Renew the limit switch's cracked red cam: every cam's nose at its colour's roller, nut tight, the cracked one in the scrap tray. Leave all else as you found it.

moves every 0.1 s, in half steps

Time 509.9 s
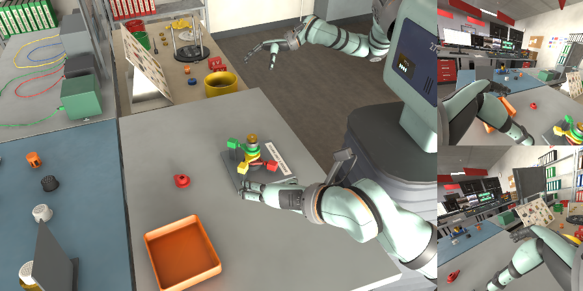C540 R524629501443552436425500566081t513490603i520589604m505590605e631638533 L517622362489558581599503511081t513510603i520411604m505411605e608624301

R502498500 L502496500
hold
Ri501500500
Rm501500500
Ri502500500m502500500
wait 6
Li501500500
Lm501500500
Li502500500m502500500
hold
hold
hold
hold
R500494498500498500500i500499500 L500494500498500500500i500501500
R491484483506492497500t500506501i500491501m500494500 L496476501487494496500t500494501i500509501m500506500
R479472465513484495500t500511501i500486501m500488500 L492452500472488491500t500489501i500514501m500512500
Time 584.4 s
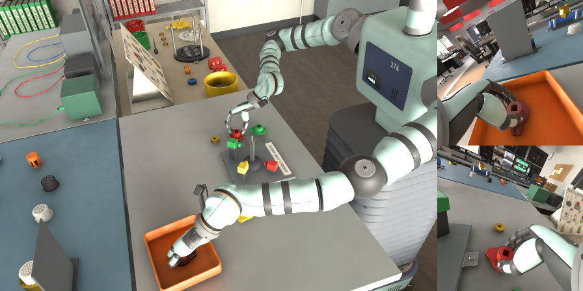C540 R503683482487592463406500533025t513522604i519560605m506559604e547639564 L465682363475594524570500572024t514478604i520441606m505442605e566630372

Rt505538480i498478492m499480492 Lt500501500i500498500m500498500
Rt505536480 Lt500501500i500498500m500498500
Rt504531485i499482494m496483493 Lt500506500i500494500m500495500
Rt505532485 Lt499509500i500493500m500492500
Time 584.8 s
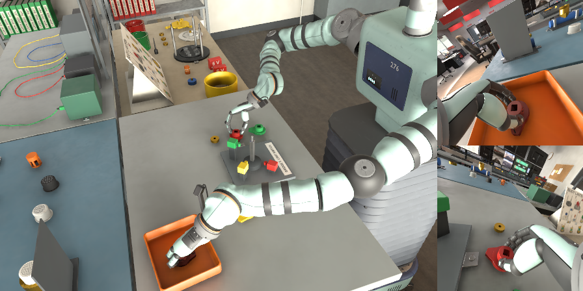C540 R503683482487592463406500533022t513524604i521558605m506559604e547640564 L465682363475594524570500572030t514481604i521438606m506438605e566630372

Rt505531485 Lt499507500i500495500m500495500
hold
Rt504528488i497485495m499485495
Rt504525490i497486496m499486495 Li499500500
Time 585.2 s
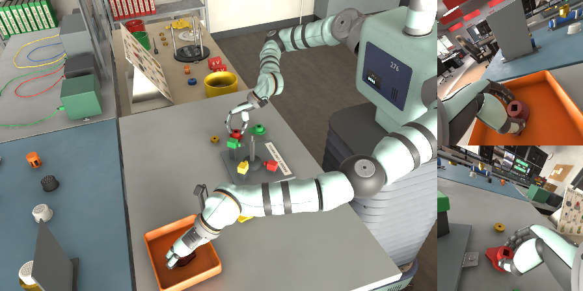C540 R503683482487592463406500533022t513524604i520558605m506559604e547640564 L465682363475594524570500572042t513488604i521433606m506433605e566630372

Rt504523491i498487496m499487496
Rt504522491m499488496
L504494501
Rt503523491i498487496
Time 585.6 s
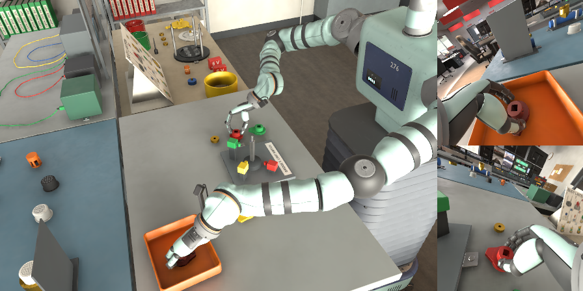C540 R503683482487592463406500533023t513523604i520558605m506558604e547640564 L464682363475594524570500572042t513488604i520433606m506433605e566630372

Rt504527488i498485495m499486495
Rt504529487i498484495m499485494
Rt504530487
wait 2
L506496501
hold
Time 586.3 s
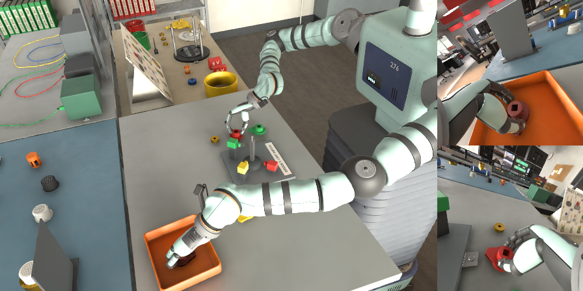C540 R503683482487592463406500533022t513523604i521558605m506558604e547640564 L465682363475594524570500572042t513488604i520433606m506433605e566630371

hold
L504496501
hold
Rt504529488
R502494500 L504480501
R502486500 L504454501
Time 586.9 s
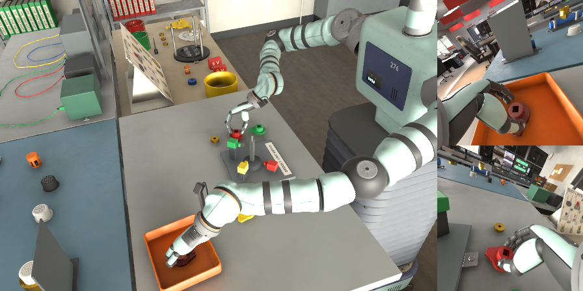C540 R503683482487592463406500533022t513523604i521558605m506558604e547639564 L465679363475594524570500572042t513488604i520433606m506433605e567630371

R502466500t504526489i497486495m499487495 L516436509500504500500
R504440499t503519493i498490497m499490497 L539430523500512500500
R504418499 L564450538502524502500
R504406497t502521493i499488497 L588484552502534502500e569512424
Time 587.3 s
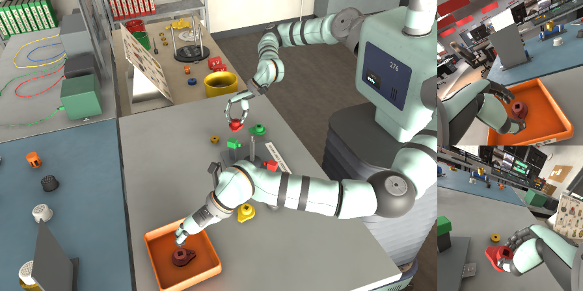C540 R503669482487592463406500533023t515523604i520559605m505558604e545634564 L474667369477594527578501562042t513488604i520433606m506433605e575628358

R504404489500490500500t501521492 L600506562504538501500
R507408472500476500500t502525490i498486496m500488495 L603514568504540499500
R513422451500458500500t502528488i498484495m500487495 L603516568504542499500
R519444429500438500500t503530486i498483494m499485494 L601514568506542499500
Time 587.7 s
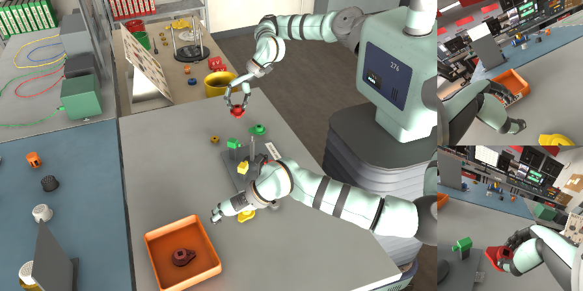C540 R505651474496592461400500509022t514523604i520558605m506558604e541624563 L497671384486593534593501536042t513488604i520433606m506433605e590632344

R524466414500424500500 L589512558506536499500
R524482406500418500500 L566510544504526499500
R524496406498420500500t502529487 L542506528504518499500
R523504408498422500500 L523502516502510498500
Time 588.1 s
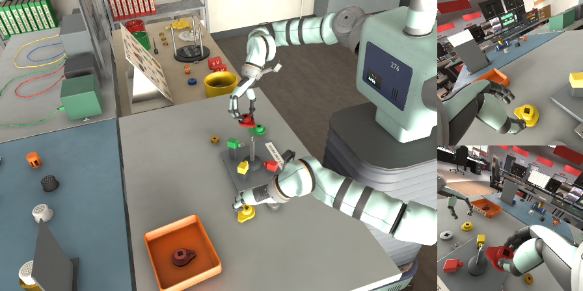C540 R511648454519593467413501451022t514524604i520558605m505558604e535627553 L510673392492592538598501520042t513488604i520433606m506433605e599633340

R520506423498434500500
R516504446498454500500
R510502469498474500500
R508500486498488500500t502526489i498485496m500487495
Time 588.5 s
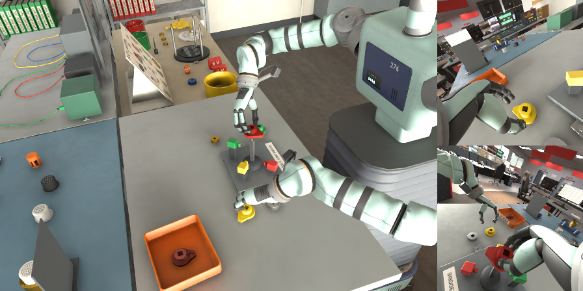C540 R514649443528592474432500427022t514524604i520558605m505558604e531630542 L510673392493592538598500519042t513488604i520433606m506433605e599633339

Rt501519493i498489497m500490496
hold
R500498500500500500500 L502498502
Rt501520493
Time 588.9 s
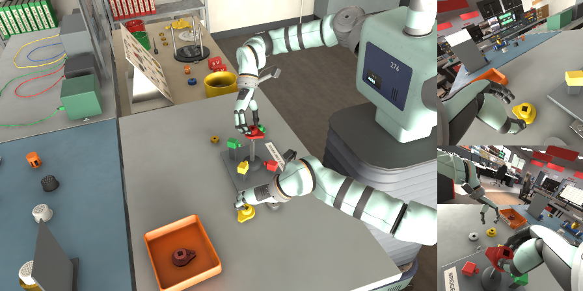C540 R514649443528592474432500426023t513523604i520558605m505558604e531631542 L510673392493592538598500519042t513488604i520433606m506433605e599633339

hold
hold
R503496504
Rt501522492 L500496502
R503498504
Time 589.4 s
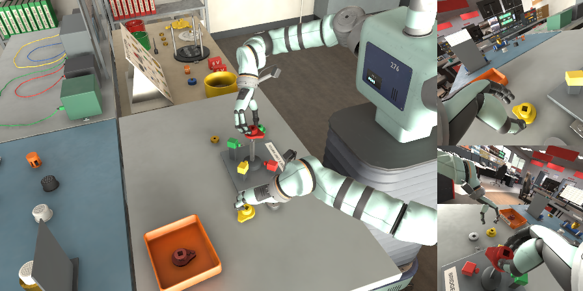C540 R514649443528592474432500426023t513523604i519558605m505558604e531631542 L510673392493592538598500519042t513488604i520433606m506433605e599633339

Ri499488496m500489496
hold
hold
R500508500502492502500t502523492 L494510511
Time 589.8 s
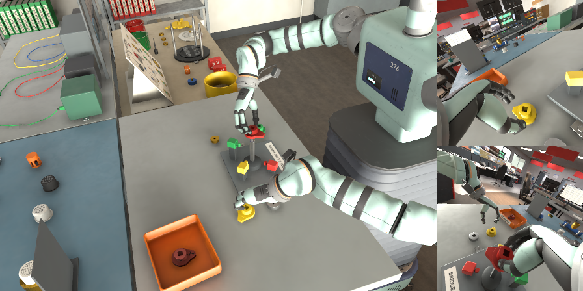C540 R514650443528592474432500426023t513523604i520558605m505558604e531631542 L510673392493592538598500519042t513488604i520433606m506433605e599633339

R500520500503488504500 L485524519500498502500
R500526500500492502500 L484532521
R502526500 L487536519500498500500t500497500i500503500m500502500
R502526502e507526497 L494528511500498500500t500491500i500509500m500508500
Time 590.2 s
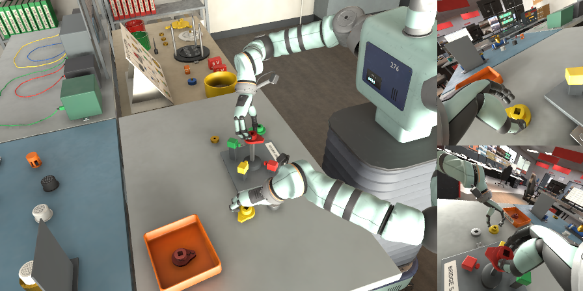C540 R513655443529593477437500423023t513523604i520558605m505558604e532634541 L507680396492592538598500520041t513488604i520434606m506434605e596638343

R502530502 L501518504t500494500i500506500m500506500
R502546502 L504508501t501486498i500507499m500506499
R504558501 L502500500t500499500i500503500m500501500
R502562502 Lt500502500i500504500m500504500
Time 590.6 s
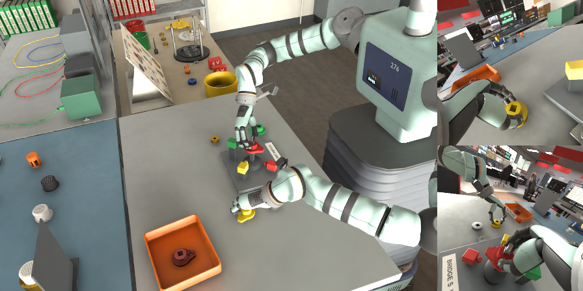C540 R514666443528593477437500423023t513523604i520558605m505558604e535641541 L506683397492592538598500521026t513479604i520441605m506440605e596640344

R502558502t502526489i498486496m500487495 Lt501486496i499508498m499507498
R502540502t503530487i498484495m500485494 L502498502t504465485i498517494m499515494
R502522502t502525490i498487496m500488495 Lt507451469i497524489m499522489
R502508502t500509498i499496499m499496499 Lt507454470i497524489m499522489
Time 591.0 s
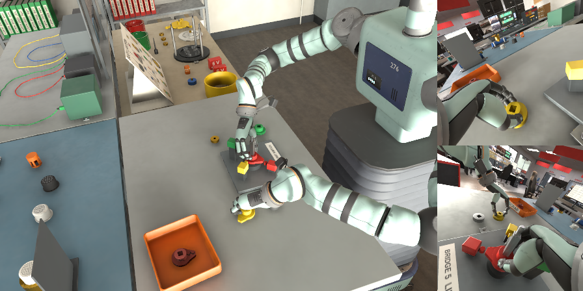C540 R514675443529593477437500423022t513523604i520558605m506558604e538647541 L506683397492592538598500521021t513477604i520444605m505442604e596640344

Rt500499500i500501500m499500500 Lt507454470i496525489m499524488
Rt500498500i500501500m499501500 Lt506458475i496522491m498522490
Rt500498500i500502500m500502500 Lt505463480i495519493m496520492
Rt500498500i500502500m500503500 Lt504469486i494514495m497516494
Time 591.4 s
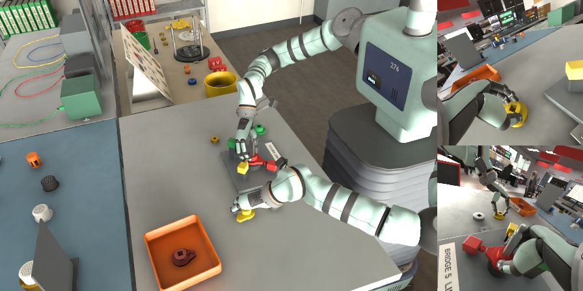C540 R514676443529593477437500423027t513521604i520561605m505560604e538647541 L506683397492592538598500521020t513477604i524446605m507441604e596640344

Rt500493500i500506500m500506500 Lt504475491i494510497m498513496
Rt500492500i500507500m500509500 Lt503483495i497508498m500509498
Ri500505500m500509501 Lt502488497i498506499m500506499
Ri500501500m500508501 Lt502489498i499505499
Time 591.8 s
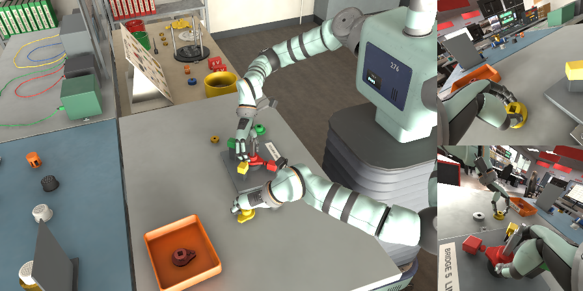C540 R514676443529593477437500423039t513514604i520566605m505566604e538647541 L506683397492592538598500521022t513478604i520444605m505442605e596640344

Rm500500501
R502496502m500497500 Lt502484495i498507498m500507498
R502494502m500496500 Lt502482494i498508497m500508497
hold
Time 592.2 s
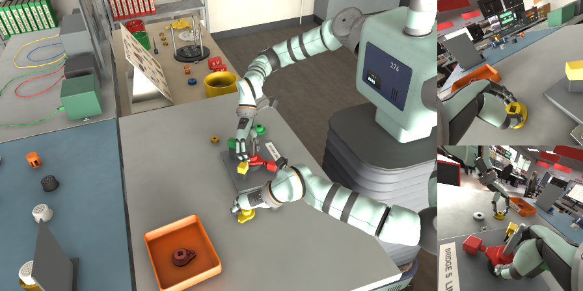C540 R514675443529593477437500423043t513512604i520567605m505568605e538646541 L506683397492592538598500521023t514478605i520444605m505442605e596640344

Lt502479493i499510497m500510497
Lt502473489i498513496m500512496
Lt503470487i498515495m500514495
R502492500
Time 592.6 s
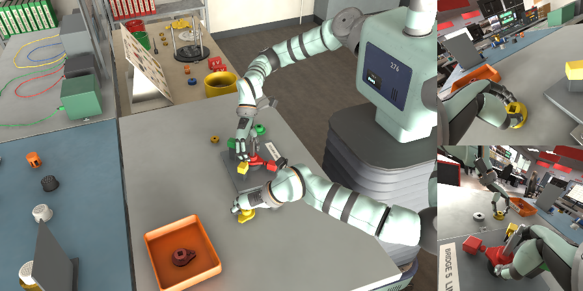C540 R514675443529593477437500423042t513512604i520567605m505567605e538646541 L506683397492592538598500521022t514477604i520444605m505442604e596640344

R502468500 L502490500t502471488
R500438500 L502480500t502472488i498514495
R502416502 L502456502t502474490i498513496m500513496
R503402504 L502432502t501476491i498512496m500512496
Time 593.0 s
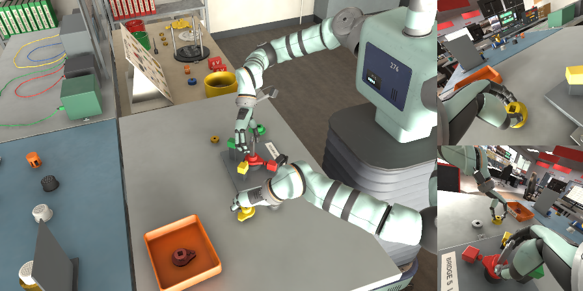C540 R513664443528593477437500423042t513512604i520567605m505567605e534639542 L506679397492592538598500521021t514477604i520444605m505442605e596638343

R506406519500502500500e483446509 L500414502t501478492i498511497
R508422541500506500500e497456529 L501404506t501480493m500511496
R513460577500510498500 L506404519t501481493i498510497m500510496
R517498609500514498500 L507412537t501482494m501510497
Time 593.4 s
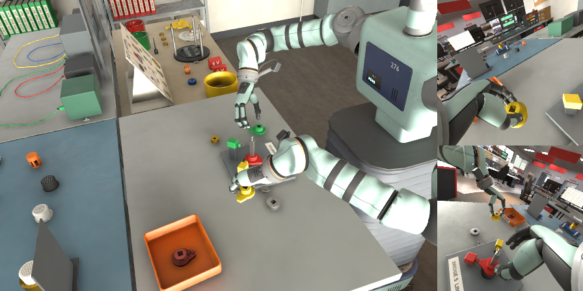C540 R515648452527593475433500426042t513512604i520567605m505567605e534629550 L507659398492592538598500521022t514477604i520444605m505442605e593627341

R518516625500518498500 L511430565i498509497
R518520627500518498500 L515450589500498500500t501479493i498511497m500511496
R520528622500516498500e596478606 L518470602t501478492
R518538615500516498500 L517486611
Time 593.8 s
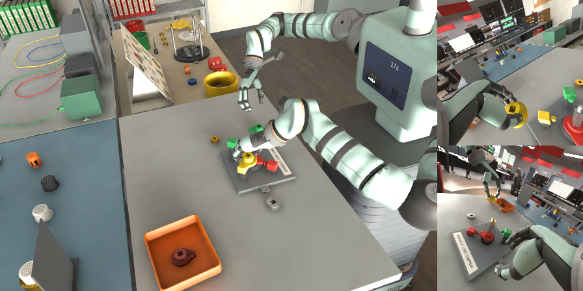C540 R519653479524592471424500435042t513512604i520567605m505567605e553625575 L510648416491592538598500522022t513477604i520444605m505442605e583622347

R514564591500514498500 L520500612500498500500
R510586563500510500500 L519506606
R506576533 L514504581
R504554511 L510502553
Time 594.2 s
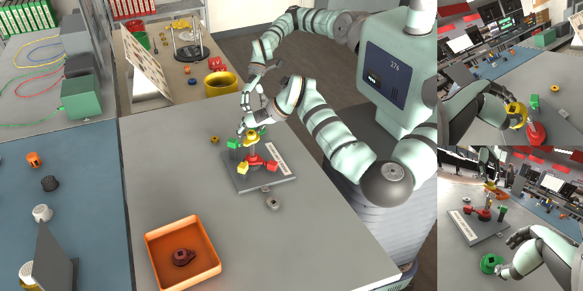C540 R521667494523592468419499441042t513512604i520567605m505567605e568626585 L513649437491592538597500523022t513477604i520444605m505442605e571622360

R504530501502500500500 L507500527
R504512497 L506498509
L504498501
hold
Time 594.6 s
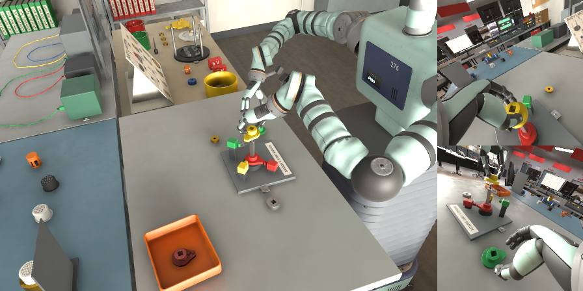C540 R521674494523592469419500441042t513512604i520567605m505567605e569629585 L514650443491592538597500523022t513477604i520444605m505442605e569623363

hold
hold
hold
L504496497
R503496495 L503496495
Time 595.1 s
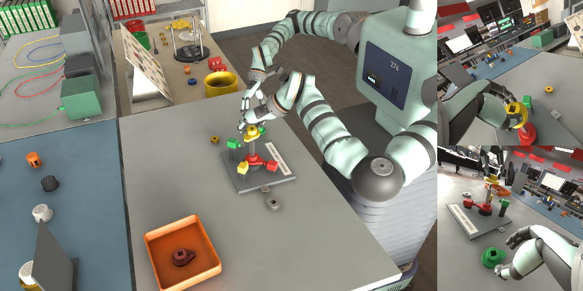C540 R521673494523592469419500441042t513512604i520567605m505567605e569629585 L514650443491592538597500523022t513477604i520444605m505442605e569623363

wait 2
R502496500
hold
R504498497 L504500499498498500500
R506508487500502500500 L504510499494494499500
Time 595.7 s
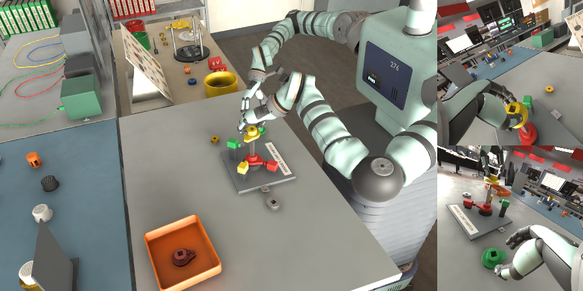C540 R521674494523592469419500441042t513512604i520567605m505567605e569629584 L514650442491592537597500523022t513477604i520444605m505442605e569623363

R509520474 L504520501491492498500t501479493
R511530471 L504524501
R510534478500502500500t500502500i500498500m500497500 L504524499
R508528486t500508500i500492500m500492500 L504530497
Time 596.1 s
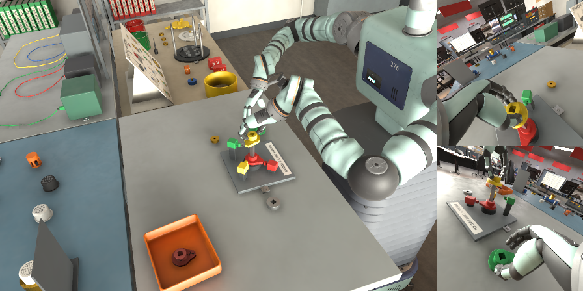C540 R523680489523592468418500442041t513512604i520566605m505566605e567637581 L514656443491594533596500527022t513477604i520444605m505442605e569624365

R505518495t500503501i500496501m500496500e505526493 L504540497
R502508500t501514498i499494499m500494498 L502550500
R502500500t499500500i500499500m500498500 L502556500e509530504
Rt499503500i500495500m500496501 L504542497
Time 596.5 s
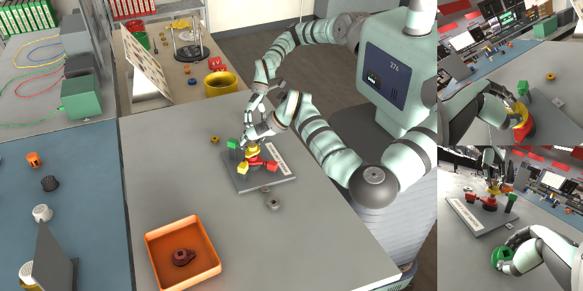C540 R523683488523592468418500443027t513521604i519560605m505560604e568640580 L514667443491594533596500527022t513477604i520444605m505442605e570631365

Rt500508499i500496500m500497500 L504520497t501484495i499508498m500508497
Rt503529489i499486496m499488495 L504508499t500494499i500503499m500503499
Rt506544474i497478491m499479489 Lt500501500i500499500m500499500
Rt507545470i497476489m499477488 Lt500501500m500499500
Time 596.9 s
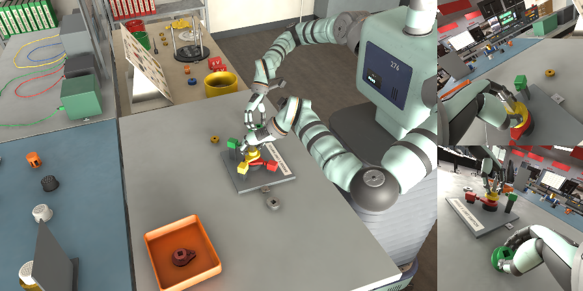C540 R523683488523592468418500443022t513523604i520558605m505558604e568640580 L514670443491594533596500527024t513478604i520443605m505441605e571633365

Rt507545471i497473489m499475488 Lt500502500i499498500m500498500
Rt506543473i498474489m499476488 Lt500502500i499498500m500498500
Rt505540477i499476491m501478490 Lt500507500i500494500m500494500
Rt504536481i499479492m501481492 Lt500508500i500491500m500490500
